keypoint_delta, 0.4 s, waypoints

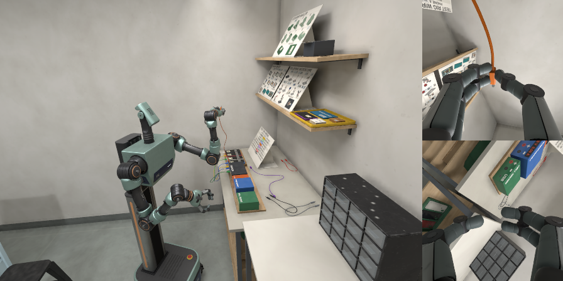R -61 780 1054, 70 60 39, 26 -71 65, 24, tips 0 -21 130, 12 20 131, -12 20 131. L 40 379 1651, 31 6 95, -87 -38 31, 3, tips 0 11 145, 12 -9 146, -12 -9 147. Base. Camera 1800, -3 35 93, 100 8 0

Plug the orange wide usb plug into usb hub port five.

R500500500499503497501497503t500500500i500500500m500499500 L499502500503501498495498501t500487494i500510496m500511495 B500500500
